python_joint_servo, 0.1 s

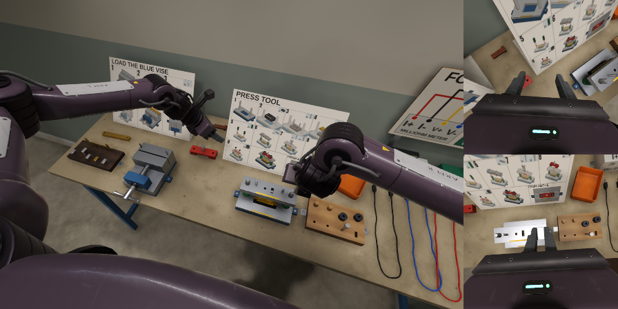R joints 71 29 -84 109 -84 -46 -14, 492 -63 1079, 50 0 -87, 0 -100 0, 13. L joints 84 56 -107 86 -36 4 -99, 615 250 1043, 41 -35 -84, -64 -77 1, 63. Torso joints 915. Base. Camera 128 24 1618, 57 19 -80, 32 -95 0
right.servo_j([1.241, 0.504, -1.471, 1.900, -1.472, -0.809, -0.251])
right.gripper.move(0.013)
left.servo_j([1.468, 0.974, -1.862, 1.493, -0.626, 0.073, -1.735])
left.gripper.move(0.063)
torso.move(0.915)
base.move(0.000, 0.000, 0.000)

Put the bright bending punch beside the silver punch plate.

right.servo_j([1.376, 0.329, -1.636, 1.792, -1.406, -0.731, -0.143])
right.gripper.move(0.000)
left.servo_j([1.468, 0.975, -1.862, 1.495, -0.626, 0.072, -1.734])
